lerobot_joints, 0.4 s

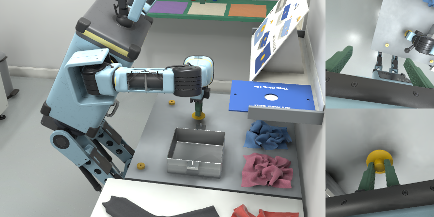R joints 127 16 -109 109 -88 71 -78, 419 -24 53, 1 0 -100, 18 98 0, 21. L joints 168 35 -95 86 131 -115 59, 415 201 476, 0 0 -100, 0 -100 0, 110. Torso joints 386. Base. Camera 498 -1561 1041, -13 84 -53, 99 13 -2
{"right_j1.pos": 127.2, "right_j2.pos": 16.0, "right_j3.pos": -109.2, "right_j4.pos": 109.2, "right_j5.pos": -88.1, "right_j6.pos": 71.4, "right_j7.pos": -77.8, "right_grip.pos": 19, "left_j1.pos": 168.2, "left_j2.pos": 35.4, "left_j3.pos": -94.7, "left_j4.pos": 86.4, "left_j5.pos": 131.3, "left_j6.pos": -115.1, "left_j7.pos": 59.0, "left_grip.pos": 100, "t1.pos": 386.5, "forward.pos": 0.0, "left.pos": 0.0, "turn_left.pos": 0.0}

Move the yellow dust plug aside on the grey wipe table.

{"right_j1.pos": 129.1, "right_j2.pos": 18.5, "right_j3.pos": -110.6, "right_j4.pos": 126.1, "right_j5.pos": -92.4, "right_j6.pos": 70.3, "right_j7.pos": -63.1, "right_grip.pos": 13, "left_j1.pos": 168.2, "left_j2.pos": 35.3, "left_j3.pos": -94.7, "left_j4.pos": 86.4, "left_j5.pos": 131.3, "left_j6.pos": -115.2, "left_j7.pos": 59.0, "left_grip.pos": 100, "t1.pos": 386.3, "forward.pos": 0.1, "left.pos": 0.1, "turn_left.pos": 0.0}
